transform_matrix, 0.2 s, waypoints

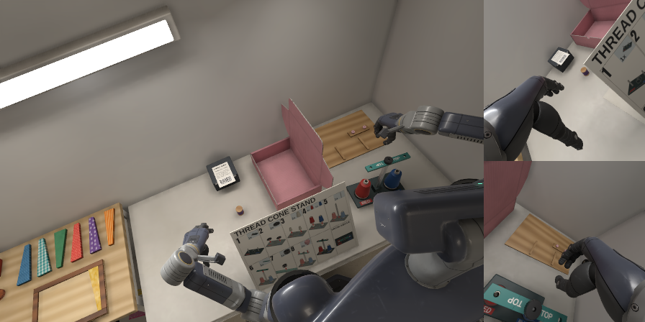R 446 -341 265, -1 0 -100, 99 -17 -1, 21, tips 15 30 123, 23 66 125, 6 66 124, -10 40 65, -21 39 59. L 401 380 218, 0 0 -100, -90 43 0, 96, tips 15 12 123, 21 -106 124, 4 -106 125, -13 -107 122, -28 -104 102. Base. Camera 17 249 1151, 56 -10 -82, -41 -89 -18
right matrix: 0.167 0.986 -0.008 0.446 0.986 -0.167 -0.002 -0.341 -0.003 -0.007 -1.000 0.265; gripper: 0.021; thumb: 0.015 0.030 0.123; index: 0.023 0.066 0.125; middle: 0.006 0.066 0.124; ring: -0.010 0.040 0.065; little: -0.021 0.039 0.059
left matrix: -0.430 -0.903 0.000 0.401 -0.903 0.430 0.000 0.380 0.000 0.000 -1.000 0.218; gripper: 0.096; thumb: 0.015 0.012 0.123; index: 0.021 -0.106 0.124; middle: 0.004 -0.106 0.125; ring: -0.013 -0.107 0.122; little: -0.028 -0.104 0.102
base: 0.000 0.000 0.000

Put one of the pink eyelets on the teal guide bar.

right matrix: 0.150 0.989 0.002 0.497 0.989 -0.150 0.003 -0.360 0.003 0.002 -1.000 0.265; gripper: 0.028; thumb: 0.015 0.025 0.125; index: 0.023 0.068 0.126; middle: 0.006 0.069 0.125; ring: -0.010 0.040 0.066; little: -0.021 0.039 0.060
left matrix: -0.431 -0.903 0.000 0.401 -0.903 0.431 0.000 0.380 0.000 0.000 -1.000 0.218
base: 0.000 0.000 -0.001
